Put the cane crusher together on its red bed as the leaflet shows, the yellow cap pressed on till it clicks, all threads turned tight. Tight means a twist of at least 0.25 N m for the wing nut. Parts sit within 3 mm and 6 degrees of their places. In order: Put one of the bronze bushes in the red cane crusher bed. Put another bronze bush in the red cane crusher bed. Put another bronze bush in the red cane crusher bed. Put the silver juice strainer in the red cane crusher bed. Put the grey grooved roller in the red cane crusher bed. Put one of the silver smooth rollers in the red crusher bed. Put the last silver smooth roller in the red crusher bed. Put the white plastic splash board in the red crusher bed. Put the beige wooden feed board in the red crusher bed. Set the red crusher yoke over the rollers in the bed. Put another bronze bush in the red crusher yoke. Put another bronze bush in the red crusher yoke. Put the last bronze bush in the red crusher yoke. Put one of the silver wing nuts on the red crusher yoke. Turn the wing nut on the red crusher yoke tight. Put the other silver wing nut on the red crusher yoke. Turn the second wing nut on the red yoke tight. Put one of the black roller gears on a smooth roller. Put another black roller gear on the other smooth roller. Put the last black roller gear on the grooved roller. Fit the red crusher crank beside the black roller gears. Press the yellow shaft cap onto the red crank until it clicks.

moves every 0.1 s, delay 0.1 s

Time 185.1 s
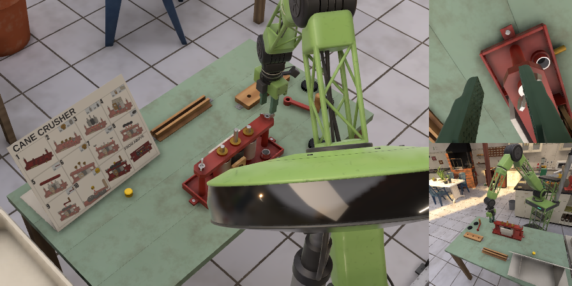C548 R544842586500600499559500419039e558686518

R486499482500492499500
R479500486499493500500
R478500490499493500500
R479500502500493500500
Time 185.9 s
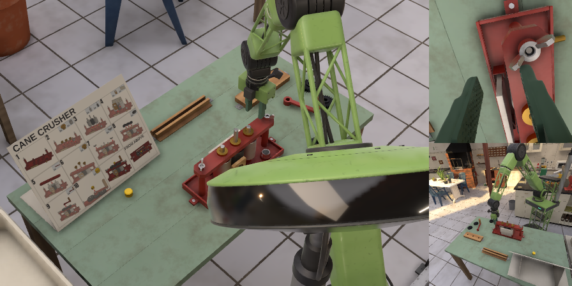C548 R533842582501600499576499435040e550686515

R515500516500493500500
R519501507501492500500
R521500495501492500500
R514500485500492500500
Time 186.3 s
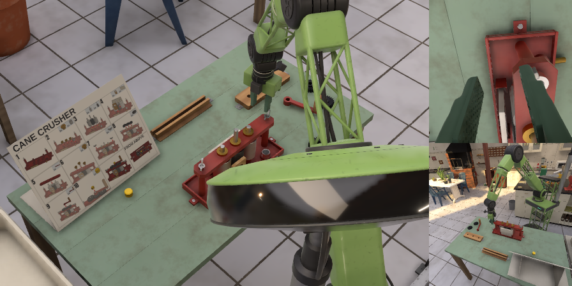C548 R539842588500600499583499444039e554688518

R506500479500492500500
R498499476500493500500
R492499477500493499500
R484500483499492499500
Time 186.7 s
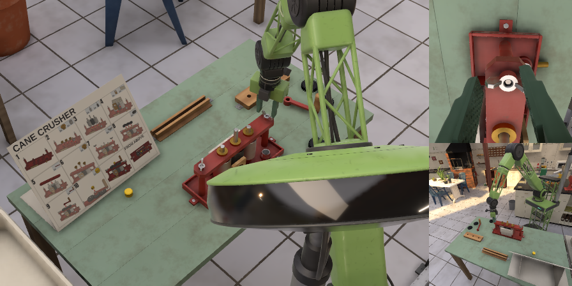C548 R542842580499600500589501454039e556684515

R479500491499492500500
R480500502499493500500
R483501511500493500500
R491501518500493500500
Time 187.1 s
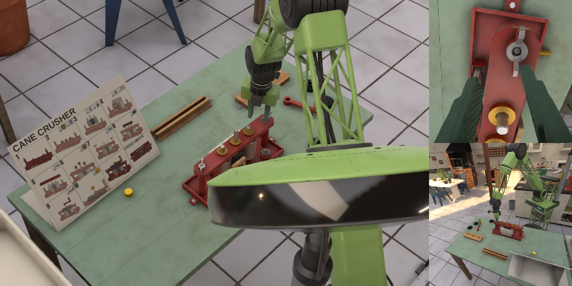C548 R535842576500600499594499465040e551683513

R500501519500492500500
R509500519500492501500
R513500517500492501500
R519500508501492500500
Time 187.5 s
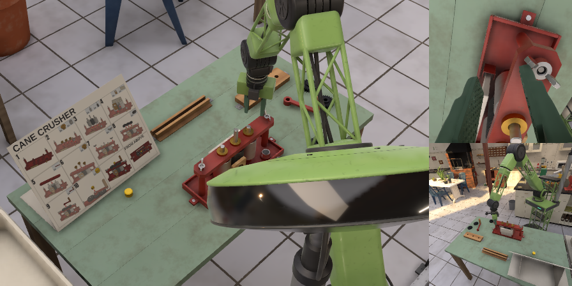C548 R534842584500600499597500477039e552687517

R522501496501493500500
R516500485500493500500
R508500479500492500500
R500499476500492500500
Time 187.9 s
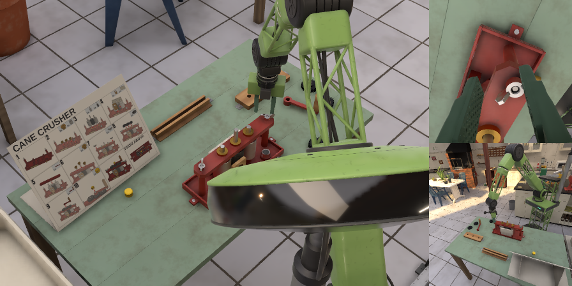C548 R541842583500600499599500487039e556686516

R498499476500493500500
R502500492499496499500
R507500511
R507501514
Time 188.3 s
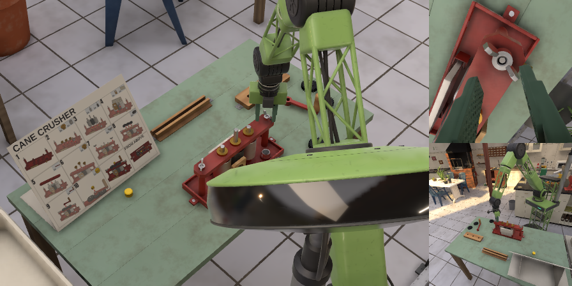C548 R541842575500600500600500497040e555682513

hold
hold
hold
R500507500500500500492
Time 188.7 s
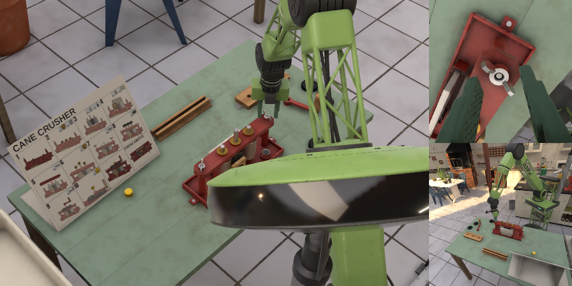C548 R543842579500600499600499497040e556684515

R500512500500500500469
R500509501
R500502500
hold
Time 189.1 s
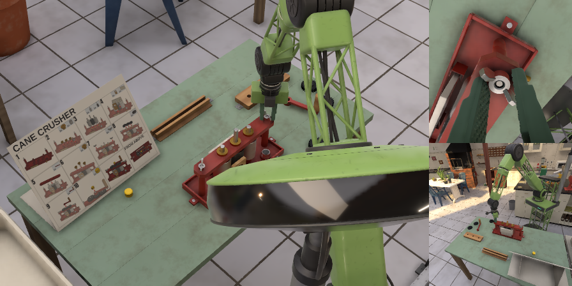C548 R543846579501600499600499497019e556686517

hold
hold
R501499499500501500500
R501499500500505500500
R501499500500511500500
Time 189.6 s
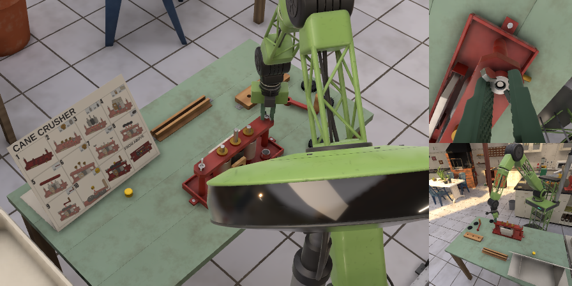C548 R543846579500600499600500495017e556686517

R501499500500514500500
R501499499500514500500
R501499499500514500500
R501499499500514500500
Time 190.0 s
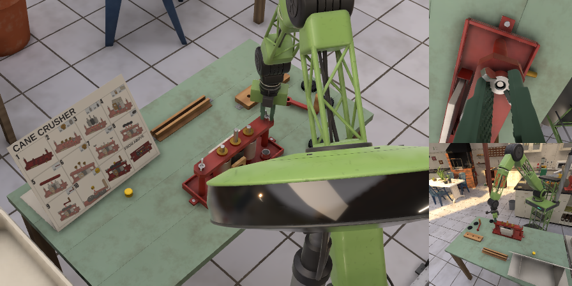C548 R543846579500600499598500479017e556686517

R501499500500521500500
R501499500500532500500
R501499499500540500500
R501499499500542499500
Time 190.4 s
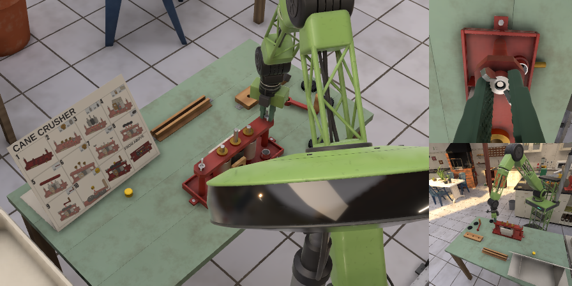C548 R543846579500600499585500448017e556686517

R501499499500542499500
R501499499500542499500
R502499499500538500500
R502499499500527500500
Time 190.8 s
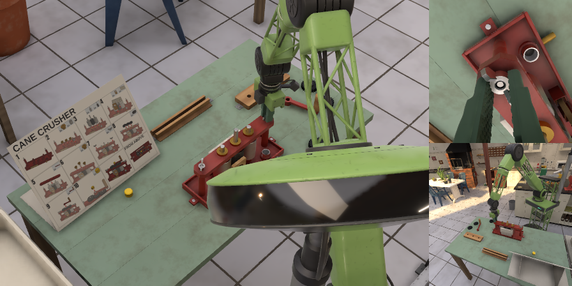C548 R542846579500600499539499408017e556686517

R502499499500518499500
R502499499500515499500
R501499499500514499500
R501499499500514500500
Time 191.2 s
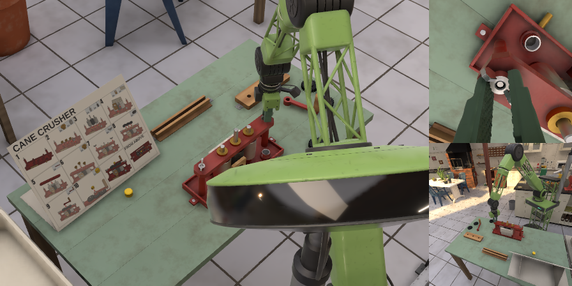C548 R542846579500600500506500400017e556686517

R501499499500515500500
R502499499499515500500
R501499498499515499500
R501499499500515499500
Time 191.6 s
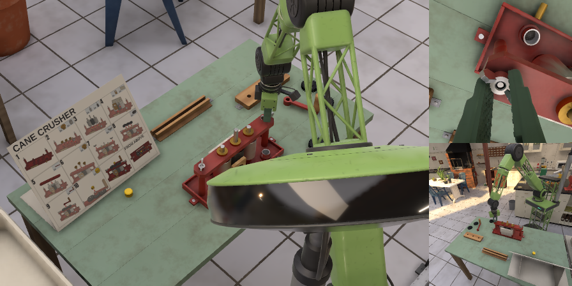C548 R543846579500600500488500401018e556686517

R501499499500515500500
R501499499500516500500
R501499499500516500500
R500500500500494500500
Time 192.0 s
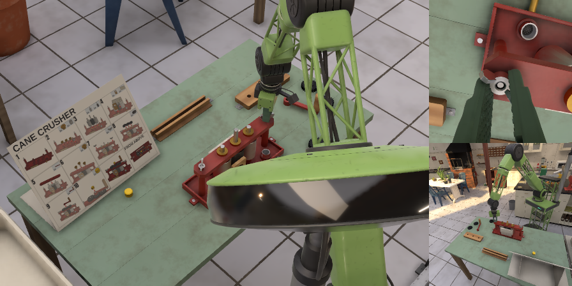C548 R543846579500600500469500405018e556686517

hold
hold
hold
hold
R500500500500500500522
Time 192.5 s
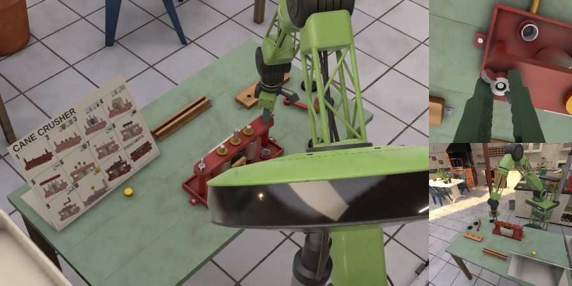C548 R543846579500600500474500404017e556686517

hold
hold
hold
hold
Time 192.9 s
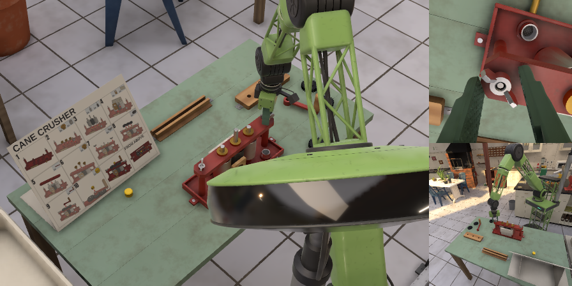C548 R543846579500600500474500404040e556686517

hold
R500495500
R500487500
R501480501500500500540
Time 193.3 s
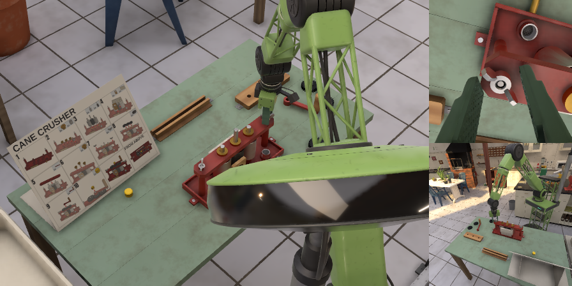C548 R543843579500600500474500404040e556684515

R504476503500499500500
R510478509500496500500
R517483516500494500500
R525492524500491500500
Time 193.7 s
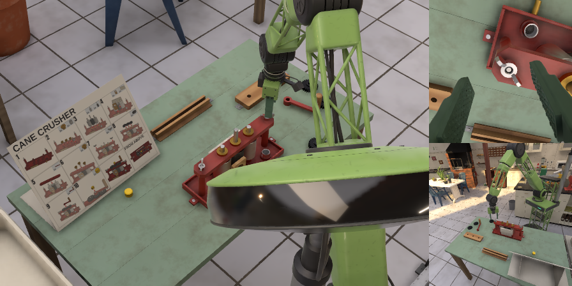C548 R547834583500600500479500402075e560680512

R532500529500488500500
R535506532500487500500
R536510534500487500500
R536513533500486500500
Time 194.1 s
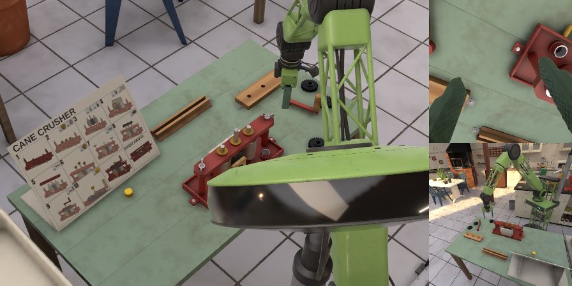C548 R559835595500600500495500400080e567684517

R536514533501486500500
R536515533501487499500
R537515534500487499500
R536515534500487500500
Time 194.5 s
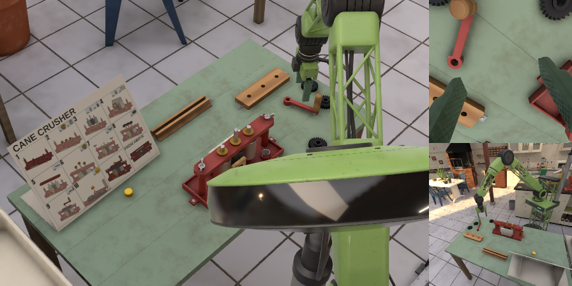C548 R575841609500600500516500401080e576694527

R536515533501487500500
R533516530501487500500
R528518526501489500500
R522525521500492500500
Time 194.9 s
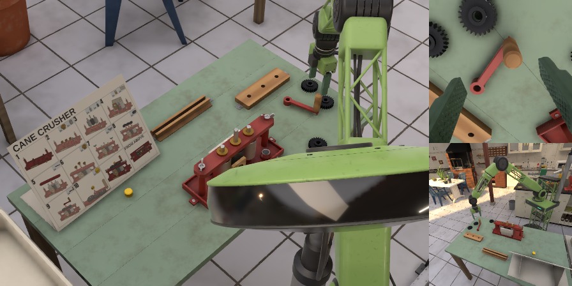C548 R590848623500600500535500406080e586706537

R516533514500494500500
R510537509
R505532504501499499500
R501520502
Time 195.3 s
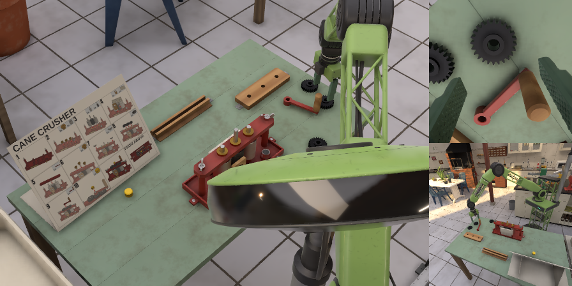C548 R596862629500600499541500409080e591718545

R500509500
hold
hold
hold
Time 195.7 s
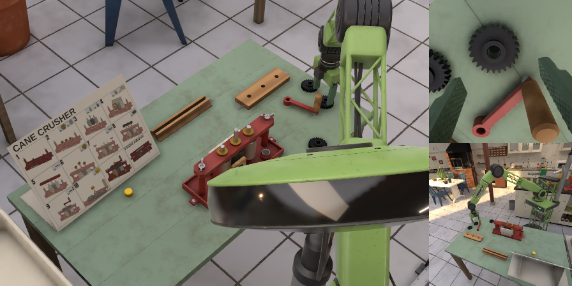C548 R596866629500600500542500409080e591722547

R507506504
R513514508500499501500
R511521506
R505521502500500500500
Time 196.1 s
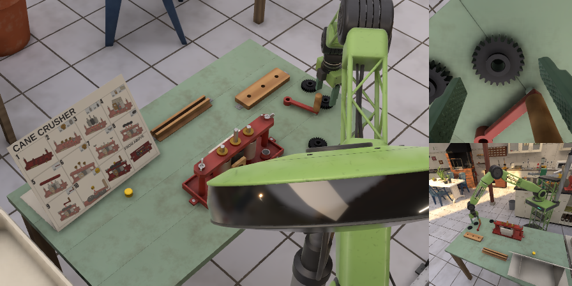C548 R600870631499600500542500409080e593725548

R500517501
R500515501
R500508500
hold
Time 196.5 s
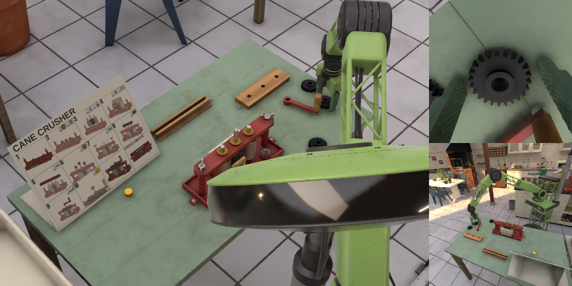C548 R600877632500600500542500409080e594731551

R500500500
R500501500500500500464
hold
hold
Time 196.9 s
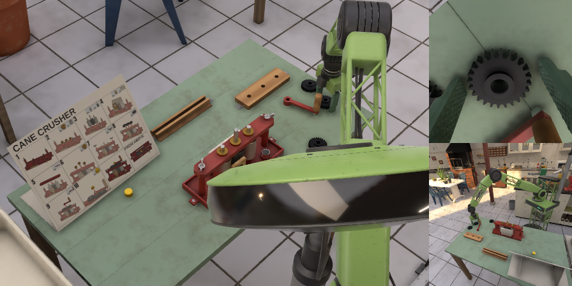C548 R600877632500600500542500409076e594731551

hold
hold
hold
hold
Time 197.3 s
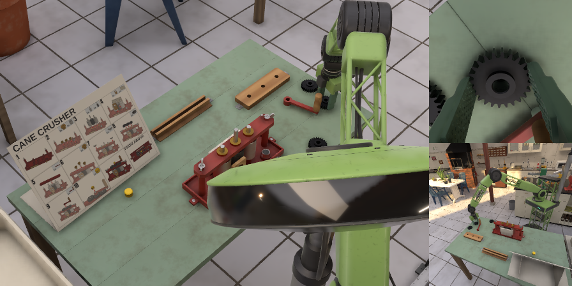C548 R600877632500600500542500409055e594731551

hold
R500489500
R499476500
R498460498
R496452496
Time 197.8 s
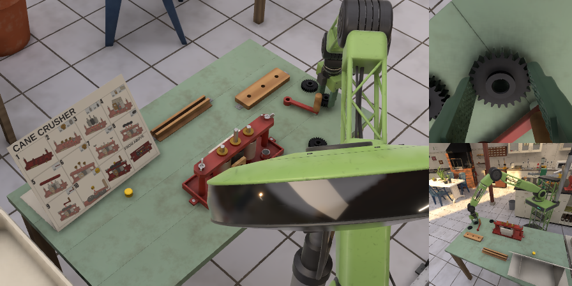C548 R600873632500600500542500409055e594728550

R492450493500499500500
R488456489
R483468484500499500500
R478478479500498500500
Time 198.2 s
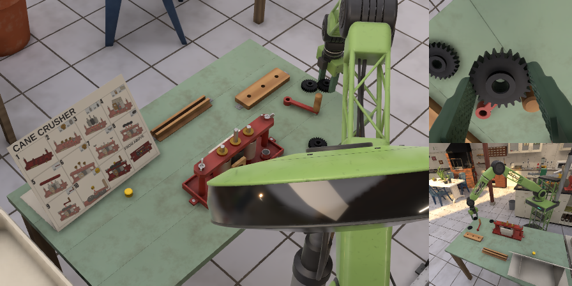C548 R597853628500600500543500410055e591713541

R471483473
R465485468499497500500
R462485465499497500500
R461485465500497500500
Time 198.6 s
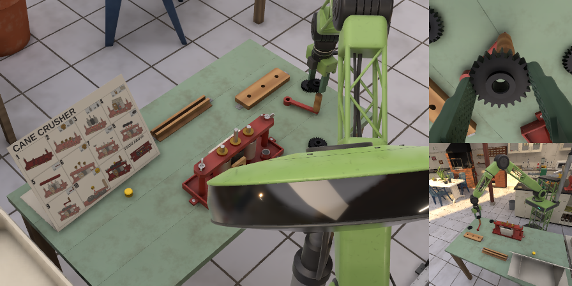C548 R585845617500600500546500411055e584701533

R462485465500497500500
R462485465499497500500
R462485465499497500500
R462485465500497501500
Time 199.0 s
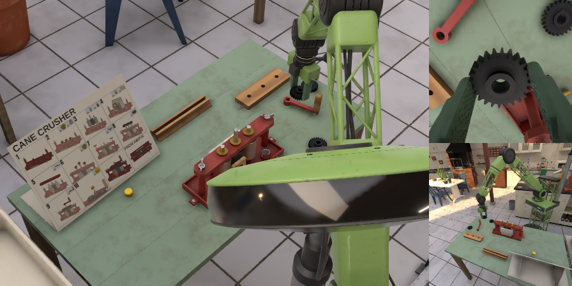C548 R566838600500600500550500414055e571688521

R462485464500497501500
R462485465499497500500
R461486465499497500500
R461487465500497500500
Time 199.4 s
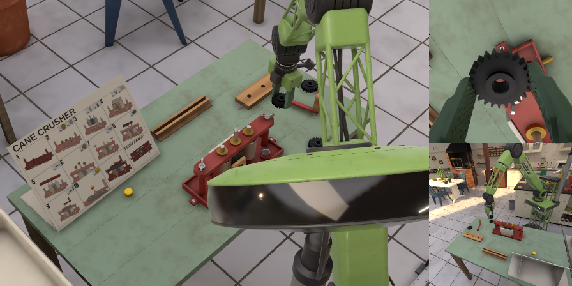C548 R552833586500600501554500416055e563680512

R462489465500497500500
R462493465499497500500
R467500470
R475507477500498501500
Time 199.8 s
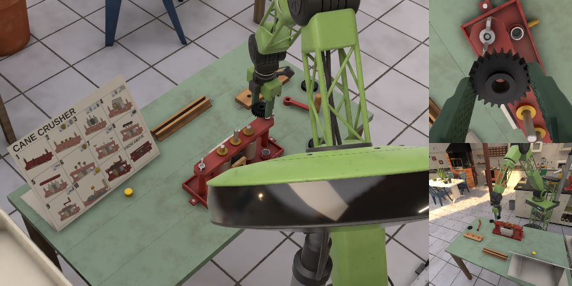C548 R533828569500600500558500418055e551673501

R485514487
R493515494
R498510498
R500503499
